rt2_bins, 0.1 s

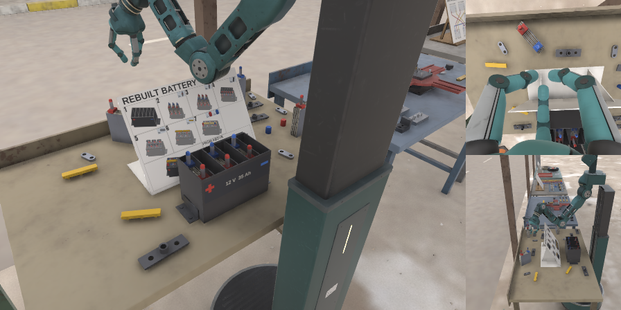R 555 197 327, 21 -1 -98, -53 -84 -10, 19, tips 0 -18 152, 15 9 153, -16 9 152. Base. Camera -434 543 664, 66 -49 -57, -60 -80 1

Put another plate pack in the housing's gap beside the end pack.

0 128 128 128 128 128 128 222 128 128 128 128 128 128 128 128 128 128 128 128
